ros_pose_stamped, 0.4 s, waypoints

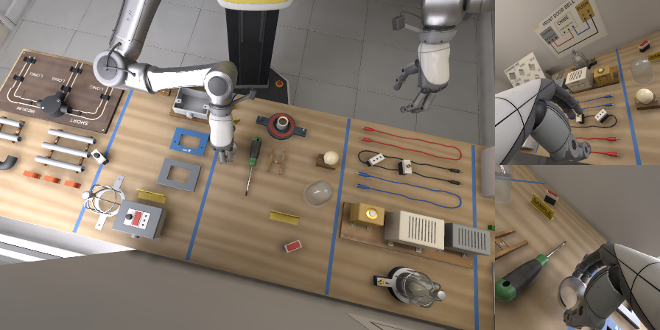R 584 -97 898, 0 0 -100, 100 -7 0, 53, tips 13 15 134, 26 84 135, 7 84 135, -11 45 61. L 511 380 1082, 1 0 -100, -97 -26 -1, 49, tips 13 -18 134, 25 -83 135, 6 -83 136, -11 -43 71. Base. Camera 865 -52 1675, -27 2 -96, 2 100 2
right_pose: {position: {x: 0.5840, y: -0.0967, z: 0.8982}, orientation: {x: -0.732, y: -0.681, z: 0.002, w: 0.000}}
right_gripper: {position: 0.0530}
right_thumb: {thumb_x: 0.0127, thumb_y: 0.0149, thumb_z: 0.1338}
right_index: {index_x: 0.0257, index_y: 0.0842, index_z: 0.1353}
right_middle: {middle_x: 0.0069, middle_y: 0.0839, middle_z: 0.1351}
right_ring: {ring_x: -0.0108, ring_y: 0.0453, ring_z: 0.0609}
left_pose: {position: {x: 0.5112, y: 0.3796, z: 1.0825}, orientation: {x: -0.794, y: 0.608, z: -0.002, w: 0.002}}
left_gripper: {position: 0.0487}
left_thumb: {thumb_x: 0.0133, thumb_y: -0.0182, thumb_z: 0.1337}
left_index: {index_x: 0.0253, index_y: -0.0829, index_z: 0.1355}
left_middle: {middle_x: 0.0063, middle_y: -0.0833, middle_z: 0.1355}
left_ring: {ring_x: -0.0108, ring_y: -0.0433, ring_z: 0.0712}
base: {forward: 0.0000, left: 0.0000, turn_left: 0.000}

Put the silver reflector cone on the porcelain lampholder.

right_pose: {position: {x: 0.5591, y: -0.0438, z: 0.9615}, orientation: {x: -0.685, y: -0.728, z: 0.023, w: 0.009}}
right_gripper: {position: 0.0384}
right_thumb: {thumb_x: 0.0135, thumb_y: 0.0297, thumb_z: 0.1320}
right_index: {index_x: 0.0247, index_y: 0.0761, index_z: 0.1344}
right_middle: {middle_x: 0.0069, middle_y: 0.0767, middle_z: 0.1333}
right_ring: {ring_x: -0.0108, ring_y: 0.0465, ring_z: 0.0602}
left_pose: {position: {x: 0.5112, y: 0.3797, z: 1.0824}, orientation: {x: -0.794, y: 0.608, z: -0.002, w: 0.002}}
left_gripper: {position: 0.0491}
left_thumb: {thumb_x: 0.0135, thumb_y: -0.0178, thumb_z: 0.1337}
left_index: {index_x: 0.0252, index_y: -0.0828, index_z: 0.1355}
left_middle: {middle_x: 0.0063, middle_y: -0.0837, middle_z: 0.1351}
left_ring: {ring_x: -0.0108, ring_y: -0.0438, ring_z: 0.0710}
